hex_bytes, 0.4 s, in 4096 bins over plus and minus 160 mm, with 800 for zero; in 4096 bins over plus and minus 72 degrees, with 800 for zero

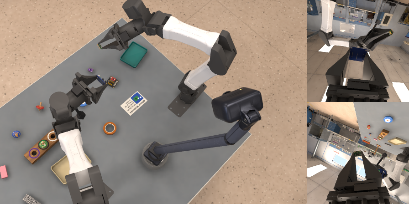R -36 1206 770, -82 43 -38, 57 58 -58, 19. L -31 1166 593, 69 -5 72, -72 -3 69, 41. Camera 1422, 12 90 41, 99 -13 0

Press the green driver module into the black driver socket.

4A598679D8856514CEDFD800800800800800800964
